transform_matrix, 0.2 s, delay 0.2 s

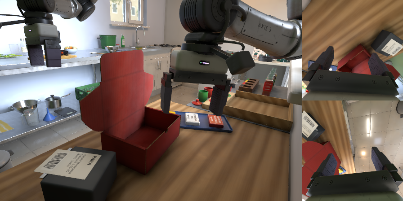R 472 -258 257, 7 7 -99, 3 -100 -7, 94. L 400 190 214, 11 0 -99, 69 -72 8, 94. Camera 706 319 346, -75 -56 -36, -61 79 3
right matrix: 0.997 0.027 0.072 0.472 0.022 -0.997 0.074 -0.258 0.073 -0.072 -0.995 0.257; gripper: 0.094
left matrix: 0.716 0.689 0.112 0.400 0.693 -0.721 -0.003 0.190 0.078 0.080 -0.994 0.214; gripper: 0.094

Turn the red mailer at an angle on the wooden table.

right matrix: 0.997 0.027 0.071 0.472 0.022 -0.997 0.074 -0.258 0.073 -0.072 -0.995 0.257
left matrix: 0.964 0.210 0.166 0.398 0.206 -0.978 0.037 0.178 0.170 -0.001 -0.985 0.196
